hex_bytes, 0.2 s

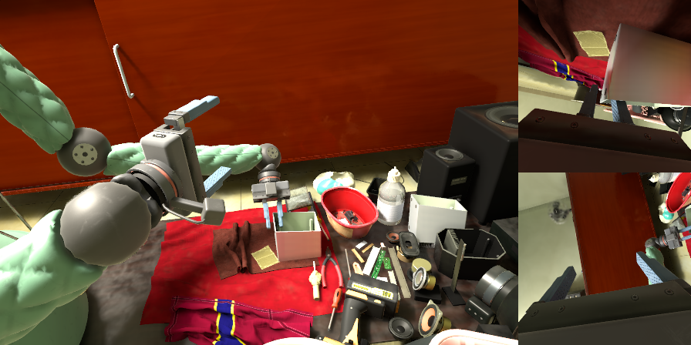R -88 215 454, 46 0 89, 0 100 -1, 110. L -20 633 735, 4 64 -77, 100 1 6, 26. Camera 749, -5 52 85, 99 10 0

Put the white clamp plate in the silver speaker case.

8008007FF8008008000007F48066E1800800800C49
